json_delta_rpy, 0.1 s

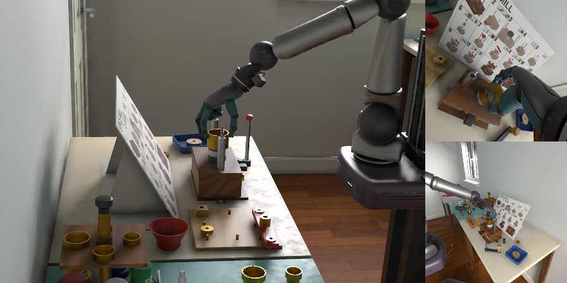R 515 21 156, 0 0 -100, 100 0 0, 51, tips 15 12 125, 24 77 126, 6 78 126, -10 43 56, -22 42 51. Base. Camera 776 1777 801, -13 -93 -35, -99 12 4

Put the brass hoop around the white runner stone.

{"arm": {"position": {"x": 0.3, "y": 0.5, "z": -2.3}, "grip": 0.37}}
